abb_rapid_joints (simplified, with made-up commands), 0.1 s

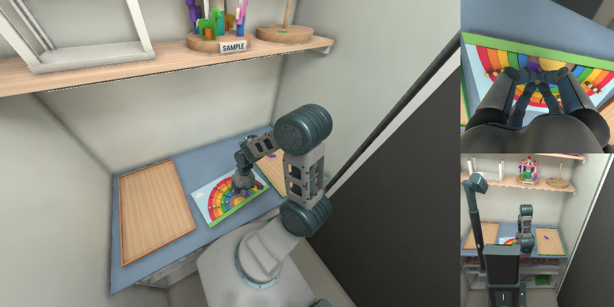R joints 80 -92 16 136 0 28 -53, 357 -111 73, 0 0 -100, 44 90 0, 7, tips 0 -13 157, 13 0 157, 0 13 158, -13 0 157. Torso joints 575. Base. Camera 12 128 788, 62 -30 -73, -44 -90 0
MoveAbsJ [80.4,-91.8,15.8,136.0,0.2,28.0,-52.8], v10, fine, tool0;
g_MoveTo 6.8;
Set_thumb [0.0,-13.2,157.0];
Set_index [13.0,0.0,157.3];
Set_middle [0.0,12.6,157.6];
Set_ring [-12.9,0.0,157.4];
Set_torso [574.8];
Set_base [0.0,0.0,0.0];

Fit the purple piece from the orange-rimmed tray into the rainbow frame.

MoveAbsJ [81.7,-93.0,17.2,135.1,0.2,27.5,-53.4], v60, fine, tool0;
g_MoveTo 0.0;
Set_thumb [0.0,-3.4,152.0];
Set_index [-2.2,0.0,148.5];
Set_middle [0.0,-3.4,148.4];
Set_ring [2.1,0.0,149.1];
